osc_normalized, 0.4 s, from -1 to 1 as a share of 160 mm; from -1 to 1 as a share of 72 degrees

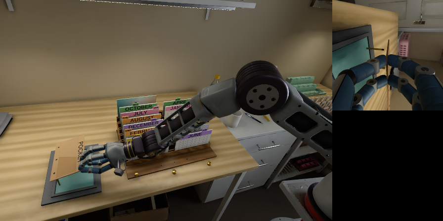R 1110 -239 902, 95 7 -29, 29 4 96, 0, tips 18 -6 145, 18 6 146, -18 5 145, -18 -7 145. Base. Camera 950 209 1458, -19 -79 -58, -98 16 10

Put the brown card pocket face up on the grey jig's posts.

[-0.012, 0.003, -0.074, -0.001, -0.007, 0.007, 1.00, 0.000, 0.000, 0.000, 0.000, 0.000, 0.000, 0.000, 0.000, 0.000, 0.000, 0.000, 0.000, 0.000, 0.000, 0.000]
